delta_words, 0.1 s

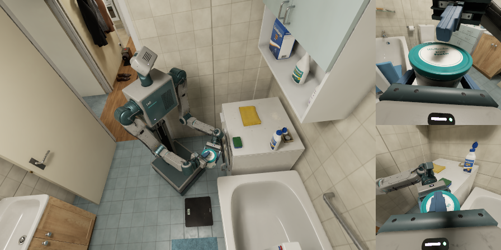R -13 1095 617, 65 34 68, 72 0 -69, 0. L -11 1187 615, -41 31 -86, -90 1 44, 98. Camera 1305, -11 77 62, 99 14 0

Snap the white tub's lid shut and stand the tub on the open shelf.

R up 10 tipaway 0 open 1 L away 1 tipaway 0 close 10
